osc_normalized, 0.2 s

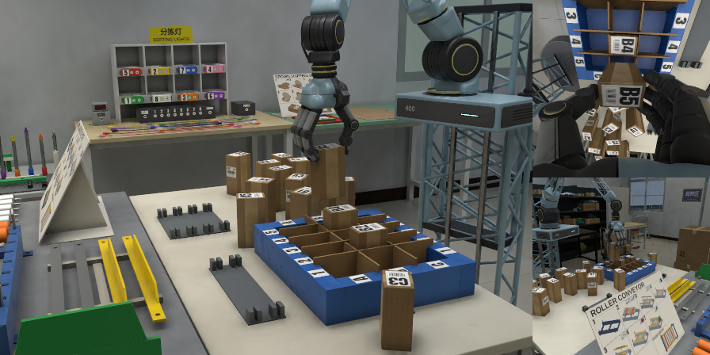R 624 46 272, -6 0 -100, 95 -30 -6, 68, tips 0 -46 176, 30 44 178, 0 45 178, -30 40 178. Camera 1575 1032 548, -59 -77 -25, -79 61 -2

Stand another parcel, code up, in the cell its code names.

[-0.004, 0.002, -0.127, 0.003, -0.006, -0.007, 0.30, 0.000, 0.000, 0.000, 0.000, 0.000, 0.000, 0.000, 0.000, 0.000, 0.000, 0.000, 0.000]
